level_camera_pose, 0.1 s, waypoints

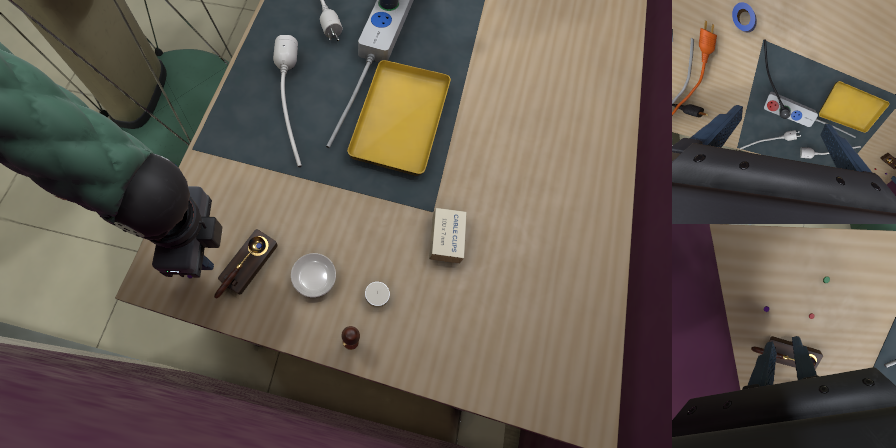R -214 624 200, 0 100 1, 4 -1 100, 24. L 171 411 737, 0 100 0, -18 0 -98, 110. Camera 691, -3 93 37, 100 3 0
R446656300500600501504499600024 L543603434500600500482500402110

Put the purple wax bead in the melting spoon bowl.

R437658297500600500487500599030
